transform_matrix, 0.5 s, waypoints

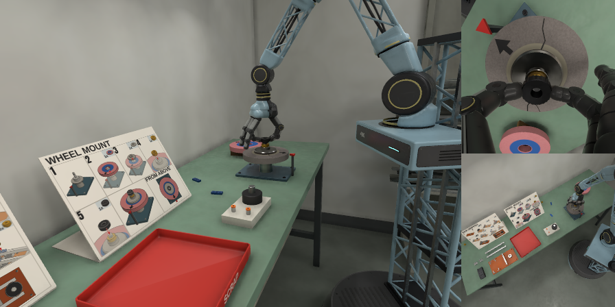R 505 -259 149, 0 0 -100, 96 27 0, 36, tips 0 -33 160, 30 94 176, 0 26 159, -30 94 176. Camera 636 943 439, 2 -96 -27, -100 0 -6
matrix: -0.271 0.963 0.001 0.505 0.963 0.271 0.000 -0.259 0.000 0.001 -1.000 0.149; gripper: 0.036; thumb: 0.000 -0.033 0.160; index: 0.030 0.094 0.176; middle: 0.000 0.026 0.159; ring: -0.030 0.094 0.176

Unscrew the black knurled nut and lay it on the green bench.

matrix: -0.955 0.297 -0.005 0.504 0.297 0.955 0.002 -0.254 0.006 0.000 -1.000 0.150; gripper: 0.021; thumb: 0.000 -0.016 0.151; index: 0.030 0.095 0.176; middle: 0.000 0.004 0.149
